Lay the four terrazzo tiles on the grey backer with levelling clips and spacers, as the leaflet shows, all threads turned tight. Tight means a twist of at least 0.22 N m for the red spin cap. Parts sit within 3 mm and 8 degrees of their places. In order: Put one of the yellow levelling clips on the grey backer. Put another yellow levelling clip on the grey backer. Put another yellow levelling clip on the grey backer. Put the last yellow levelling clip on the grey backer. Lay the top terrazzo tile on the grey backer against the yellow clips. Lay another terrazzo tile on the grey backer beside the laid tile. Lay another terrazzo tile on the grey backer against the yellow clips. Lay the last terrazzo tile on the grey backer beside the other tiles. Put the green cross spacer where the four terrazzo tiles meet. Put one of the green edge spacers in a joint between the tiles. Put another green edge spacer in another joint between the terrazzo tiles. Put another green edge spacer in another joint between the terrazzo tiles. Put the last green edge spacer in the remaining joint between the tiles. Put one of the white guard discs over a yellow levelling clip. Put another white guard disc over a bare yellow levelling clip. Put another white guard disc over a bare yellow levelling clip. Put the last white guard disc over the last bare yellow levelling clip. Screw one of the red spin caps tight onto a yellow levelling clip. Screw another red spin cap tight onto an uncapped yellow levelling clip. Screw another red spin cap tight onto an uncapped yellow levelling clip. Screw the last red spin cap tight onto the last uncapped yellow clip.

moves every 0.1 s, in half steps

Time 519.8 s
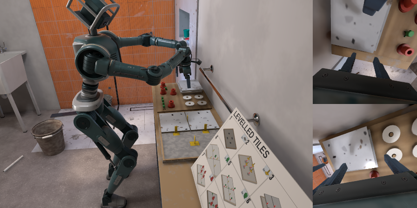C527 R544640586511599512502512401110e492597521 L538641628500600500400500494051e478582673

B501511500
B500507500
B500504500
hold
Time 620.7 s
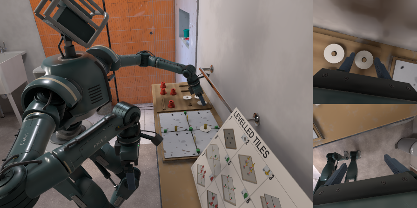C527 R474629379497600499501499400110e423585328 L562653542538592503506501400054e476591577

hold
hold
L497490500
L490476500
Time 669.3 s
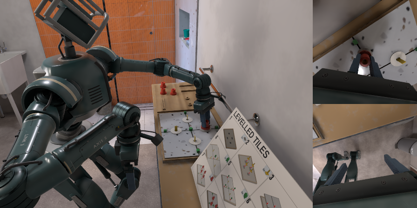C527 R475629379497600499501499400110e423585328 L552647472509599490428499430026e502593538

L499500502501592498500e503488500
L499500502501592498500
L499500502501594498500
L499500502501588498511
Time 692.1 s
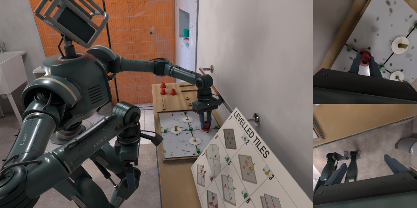C527 R474629379497600499501499400110e423585328 L551648472505599488409499459025e502592538

L500500500500506500515
hold
hold
hold
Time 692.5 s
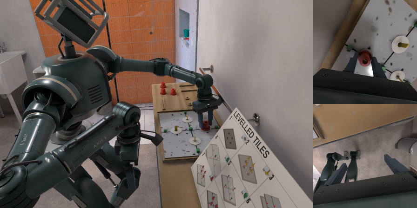C527 R474629379497600499501499400110e423585328 L551648472505599488408499460040e502592538

L500500500500498500500
L500498500500486500500
L500494500500476500500
L500494500500468500500
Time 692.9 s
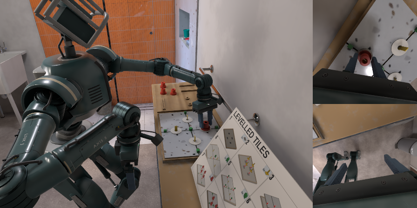C527 R474629379497600499501499400110e423585328 L551647472506599488413500450040e502592538

L502492501500462500500
L499492502500466500500
L497486505500474500500
L487468515500486500500
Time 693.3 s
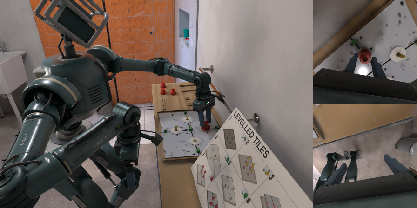C527 R474629379497600499501499400110e423585328 L551645473509599490427500432040e502592538

L476452527500494500508e494474537
L465448549500496500500
L455458571500496503500
L453476591502494504500
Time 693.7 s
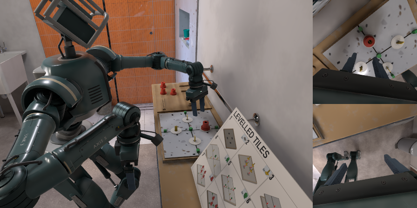C527 R474629379497600499501499400110e423585328 L543635484509599491429500430048e498587550

L453494601504492505500
L457504609504490505500
L462502610502488504500
L463502611502488504500
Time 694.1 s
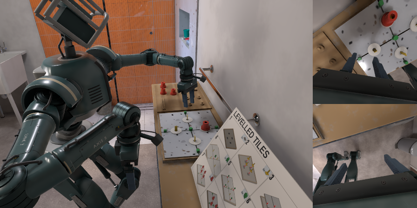C527 R475629379497600499501499400110e423585328 L534635507507600493435500424048e487587568

L465502612504490505500e429482573
L471502611504490505500
L471502611504490505500
L468502612502490504500
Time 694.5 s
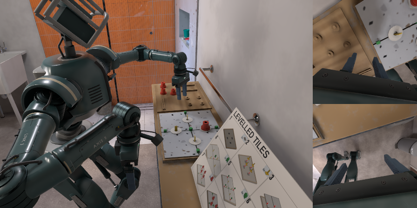C527 R475629379497600499501499400110e423585328 L528635530504600496440499420048e472583582

L468502612503490502500
L472502612503490502500
L474502614504490505500
L478502614504488505500
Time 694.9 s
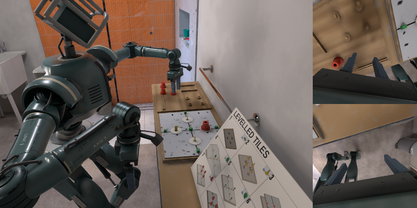C527 R474629379497600499501499400110e423585328 L522635554502600498446499416048e456580590

L484500616505488503500
L491502614503490502500
L498502606503490502500
L501510586503492502500
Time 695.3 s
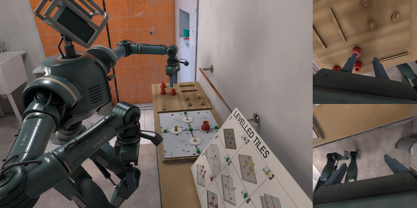C527 R474629379497600499501499400110e423585328 L520636577500600500453500412048e447577593

L501518562503494502500
L502528536
L501532516
L500526503
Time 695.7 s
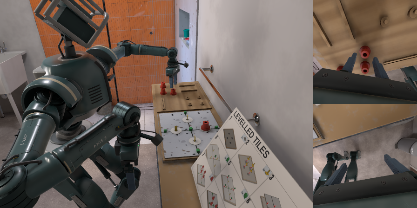C527 R474629379497600499501499400110e423585328 L520641583499600501455500411048e447578593

L500514500
hold
L500502500
hold
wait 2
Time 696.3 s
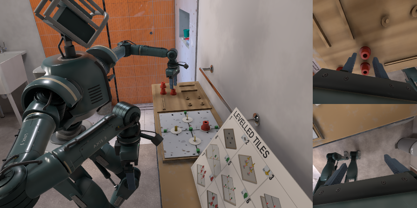C527 R474629379497600499501499400110e423585328 L520643583499600501455501411048e447578593

L498518499
L498534499
L498540499
L500534500
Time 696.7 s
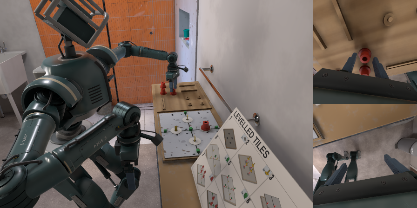C527 R475629379497600499501499400110e423585328 L520649583499600501455501411048e447578593

L500524500
L500514500
hold
hold
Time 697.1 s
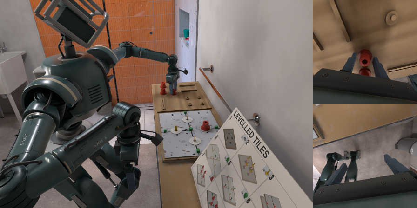C527 R474629379497600499501499400110e423585328 L520652583499600501455501411048e448579593

L500500500500500500469
hold
hold
hold
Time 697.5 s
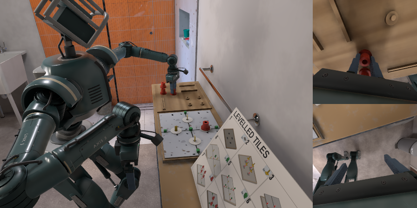C527 R474629379497600499501499400110e423585328 L520652583499600501455501411026e448579593

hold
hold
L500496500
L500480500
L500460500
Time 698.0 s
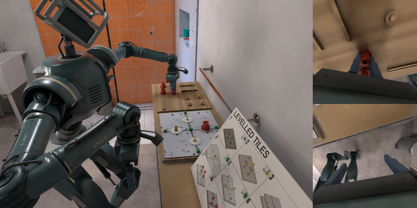C527 R475629379497600499501499400110e423585328 L520650583499600501455501411025e448579593

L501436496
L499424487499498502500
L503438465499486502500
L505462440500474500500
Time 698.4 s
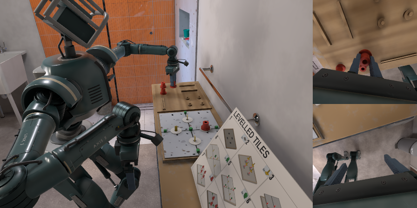C527 R474629379497600499501499400110e423585328 L520637580499600501458500409026e447577593

L510482416500466500500
L511494405499462502500
L511500398499460502500e546510486
L512502396500460500500e551506482
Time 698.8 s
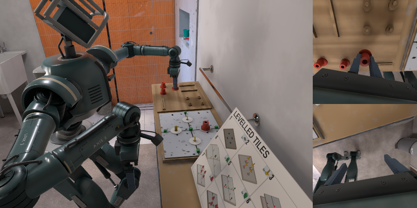C527 R475629379497600499501499400110e423584328 L522635561499600501483501401025e454580591

L512502396498460499500
L511502398498460499500
L510502399499460502500
L511500398499460502500
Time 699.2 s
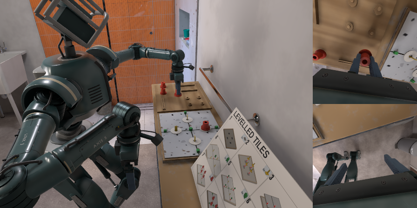C527 R474629379497600499501499400110e423585328 L525635540499600501512502401025e466582585

L513500399498460499500
L513500399498460499500
L511500398500460500500
L511500398499460502500e563510442
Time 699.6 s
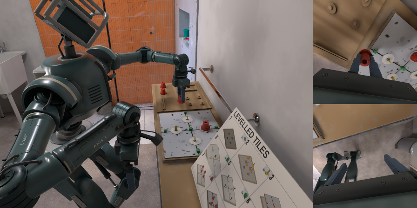C527 R474629379497600499501499400110e423585328 L527635518499600501540502408025e480586575

L511500398500460500500e562504436
L511500398498458499500
L510502399498460499500
L513500399500460500500
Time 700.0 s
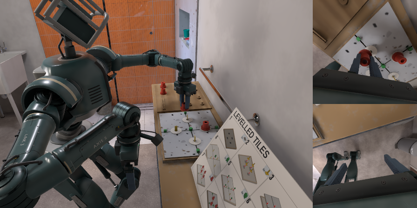C527 R474629379497600499501499400110e423585328 L529635497499600501565501424025e492587561

L511500400500460500500
L511500398500460500500
L511500398498460499500
L511500398498460499500
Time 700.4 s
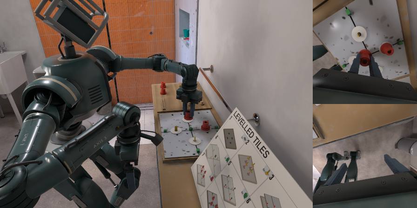C527 R475629379497600499501499400110e423585328 L532635476499600501584502445025e501589543

L511500400498460499500e524496410
L511500400500460500500e518492408
L509502414500466500500
L506506429500472500500
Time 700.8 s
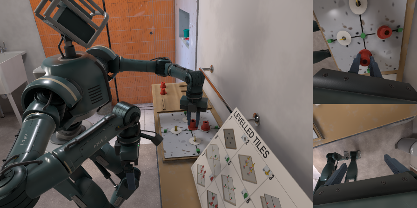C527 R475629379497600499501499400110e423585328 L534635455499600502596502470025e505588523

L505512455498482499500
L504516473498490499500
L502516490
L500512497
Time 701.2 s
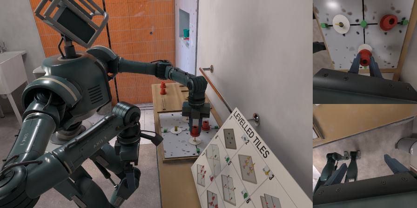C527 R475629379497600499501499400110e423585328 L535638449499600501598501480025e505589517

L499508502
hold
hold
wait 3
L502502501
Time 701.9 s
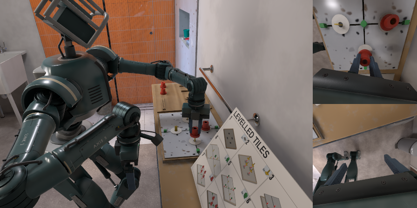C527 R474629379497600499501499400110e423585328 L535639449499600501598501479025e505590517

L502506501
L502508501
L500510500
L500510500
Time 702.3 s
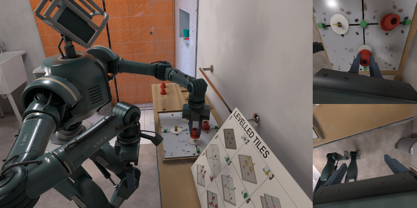C527 R474629379497600499501499400110e423585328 L535641449499600501598501479025e505591517

L500510500
L500510500
L499512502
L499512502
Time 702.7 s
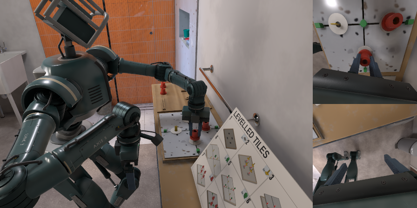C527 R474629379497600499501499400110e423585328 L535643449499600501598501479025e505592517

L500510500
L500510500
L500510500
L500510500
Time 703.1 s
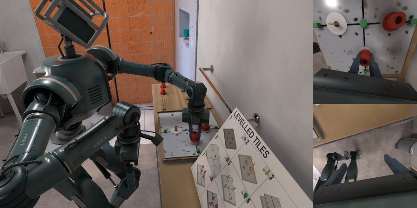C527 R474629379497600499501499400110e423585328 L535645449499600501598501479025e504593517

L500508500
hold
L500500500
hold
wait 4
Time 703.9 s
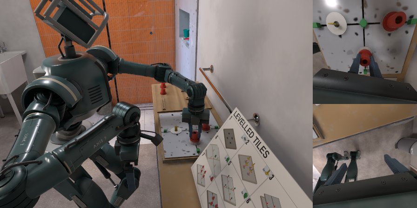C527 R474629379497600499501499400110e423585328 L535645449499600501598501479025e504593517

L500502500500508500500
L500502500500522500500
L500502500500558500500
L500502500500592500500
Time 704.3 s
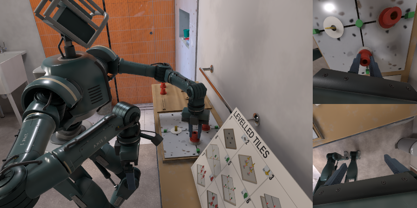C527 R474629379497600499501499400110e423585328 L535645449499600501592501460025e504593517

L500502500500610500500
L500502500500616500500e502484504
L502502501500618500500
L502502501500616500500
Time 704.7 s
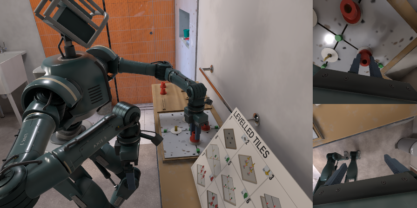C527 R474629379497600499501499400110e423585328 L535645449499600501535501406025e505591517

L502502501500616500500
L502502501500614500500
L500502503501616498500e502492501
L499502502501616498500
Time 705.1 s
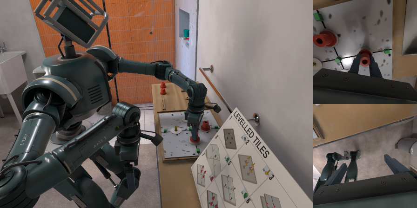C527 R474629379497600499501499400110e423585328 L535646449499600500454500411025e505590517

L499502502501616498500
L500502500500616500500e502486501
L502502501500616500500
L502502501500616500500
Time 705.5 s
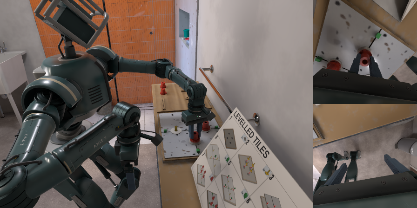C527 R474629379497600499501499400110e423585328 L535646449499600500403499475025e505587518

L502502501501616498500
L500502500501614498500
L500502500501616498500e500492500
L502502501501616498500
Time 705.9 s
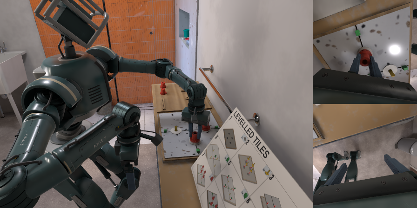C527 R474629379497600499501499400110e423585328 L535646449499600501411499545025e506587517

L502502501498616499500
L502502501500616500500
L502502501501616498500e501492498
L500502500500616497500
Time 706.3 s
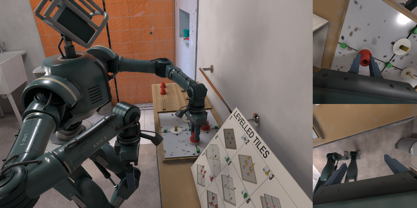C527 R474629379497600499501499400110e423585328 L535646449499600501484499599025e506586517

L500502500498616499500
L500502500500616500500e500494500
L500502500500616500500
L500502500498608499512
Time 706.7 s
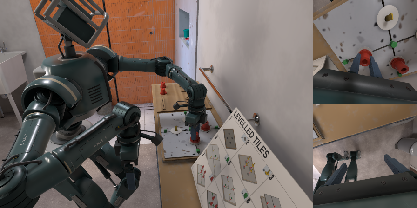C527 R474629379497600499501499400110e423585328 L535646449499600501562500578025e506585517

L500502500498568499500
L500500500500518500500
L500500500500456500500
L500500500500410500500e501498498
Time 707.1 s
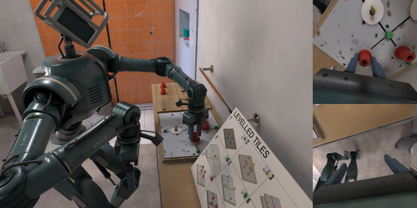C527 R474629379497600499501499400110e423585328 L535646449499600501574500567037e506585518

L500500500500390500500
L500498500500386500500
L500500500502386501500
L500502500502384501500e500502497
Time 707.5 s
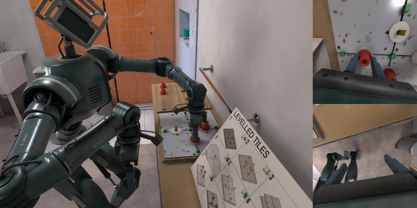C527 R474629379497600499501499400110e423585328 L535646449499600501503499600037e506586518

L500500500500386500500
L500498500500386500500
L500500500499386502500e500504500
L500500500499384502500
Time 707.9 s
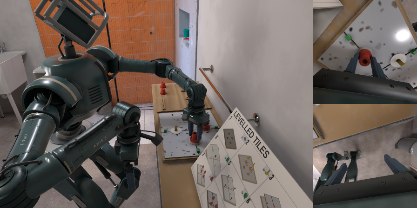C527 R474629379497600499501499400110e423585328 L535646449499600501429499570037e506587518

L500500500500384500500
L500500500502386501500
L500500500502386501500e500502497
L500500500500386500500
